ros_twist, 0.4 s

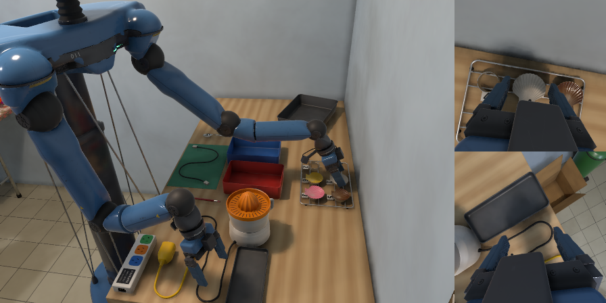R 546 -160 881, 34 0 -94, 0 -100 0, 94. L 727 455 841, 44 16 -88, 34 -94 0, 81. Base. Camera 969 -679 1700, -46 70 -55, 86 51 -7

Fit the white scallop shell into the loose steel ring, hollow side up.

right_twist: {linear: {x: 0.000, y: 0.000, z: 0.000}, angular: {x: 0.00, y: 0.00, z: 0.00}}
right_gripper: {position: 0.094}
left_twist: {linear: {x: 0.000, y: 0.000, z: -0.025}, angular: {x: 0.00, y: 0.00, z: 0.00}}
left_gripper: {position: 0.067}
cmd_vel: {linear: {x: 0.000, y: 0.000}, angular: {z: 0.000}}
